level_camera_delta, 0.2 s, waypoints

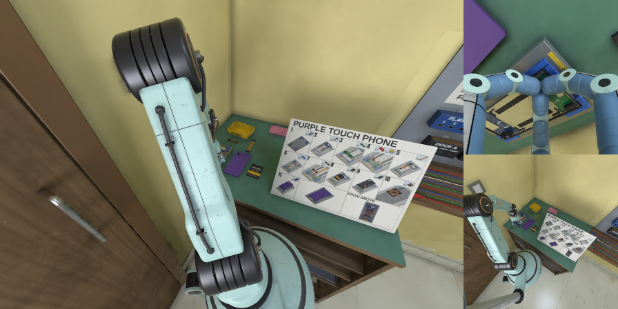R -87 578 557, 4 99 10, -99 3 13, 4, tips 0 -9 133, 8 5 133, -9 5 133. Base. Head -97 43. Camera 599, 0 68 73, 100 0 0

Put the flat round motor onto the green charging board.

R499501499497500502496t500503498i495497496m505497496 B500500500
